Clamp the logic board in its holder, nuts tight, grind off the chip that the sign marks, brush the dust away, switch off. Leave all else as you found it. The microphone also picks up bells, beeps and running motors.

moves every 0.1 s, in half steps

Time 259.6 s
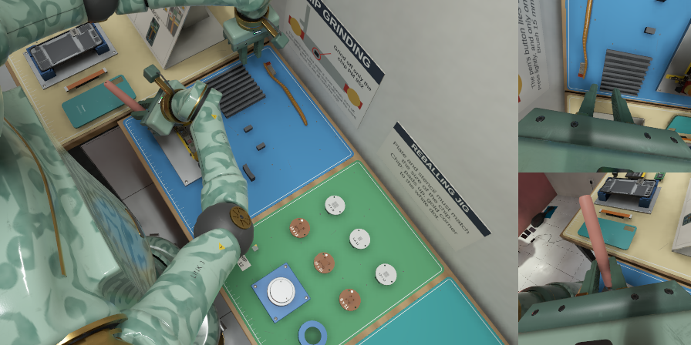C568 R437729381429564528537500593019e491673298 L501723414500600500414500449027e429664403

hold
hold
hold
hold
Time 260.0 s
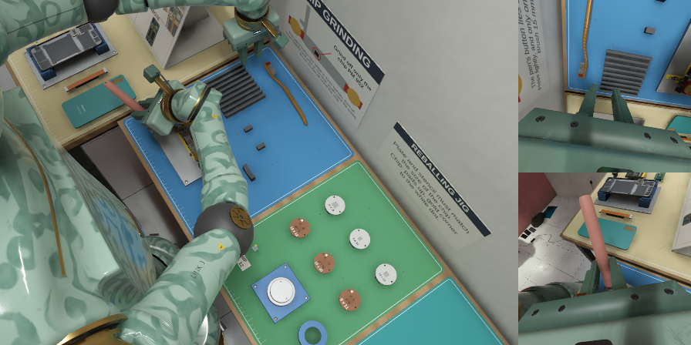C568 R437729381429564528537500593019e491673298 L501723414500600500414500449027e429664403

hold
hold
hold
hold
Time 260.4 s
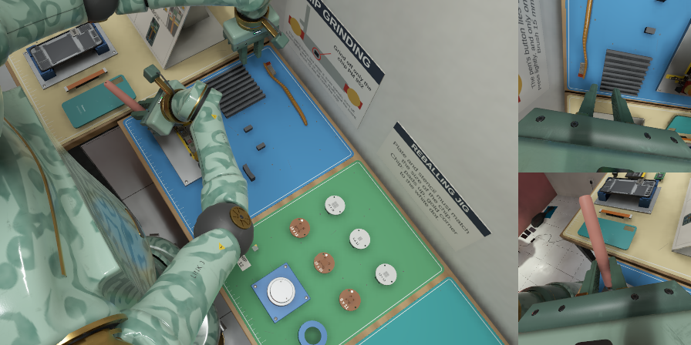C568 R437729381429564528537500593019e491673298 L501723414500600500414500449027e429664403

hold
hold
hold
hold
